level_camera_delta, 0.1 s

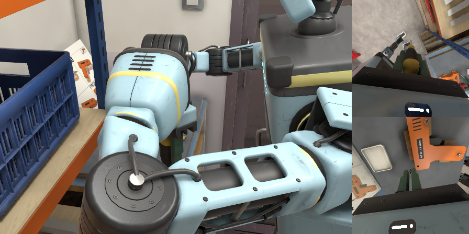R -135 609 1076, 0 100 0, 98 0 -18, 8. L -12 417 583, 3 100 -2, -60 3 80, 29. Base. Camera 1571, 0 49 87, 100 0 0

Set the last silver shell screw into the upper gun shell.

R520506492500500499498 L500500500500500500471 B500500500
